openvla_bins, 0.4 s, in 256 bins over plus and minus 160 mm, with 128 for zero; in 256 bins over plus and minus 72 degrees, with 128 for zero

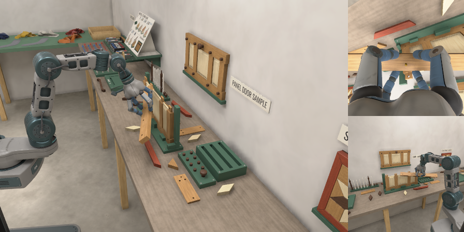R -140 -40 1403, 42 75 51, 62 -65 45, 56, tips 0 -37 155, 37 0 156, 0 38 156, -38 0 156. Base. Camera 888, 2 -87 -49

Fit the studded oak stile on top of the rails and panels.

132 63 180 142 144 95 65 128 128 128 128 128 128 128 128 128 128 128 128 128 128 128
